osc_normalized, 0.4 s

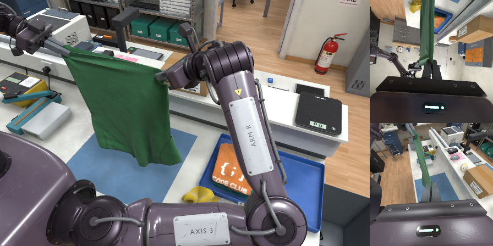R 461 -147 570, 20 83 -52, 97 -23 1, 3. L 461 180 570, 22 -86 -47, 97 25 -1, 3. Base. Camera -42 -437 975, 64 28 -72, 40 -92 -1

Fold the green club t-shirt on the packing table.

[-0.002, -0.002, 0.000, 0.000, 0.000, 0.000, 0.92, -0.002, 0.000, 0.001, 0.000, 0.000, 0.000, 0.90, 0.000, 0.000, 0.000]
